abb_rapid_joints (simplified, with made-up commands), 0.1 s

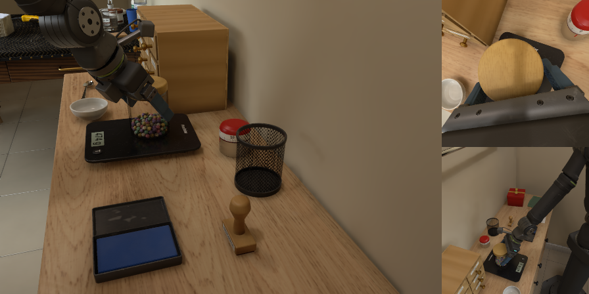R joints 12 31 112 -15 1 14, 544 -116 76, 57 -13 -81, -21 -98 1, 98. Camera -2 -553 376, 78 39 -49, 46 -89 2
MoveAbsJ [12.4,31.0,112.4,-14.8,0.7,14.2], v10, fine, tool0;
g_MoveTo 97.8;

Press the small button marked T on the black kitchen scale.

MoveAbsJ [12.4,30.9,112.4,-16.2,0.7,15.6], v60, fine, tool0;
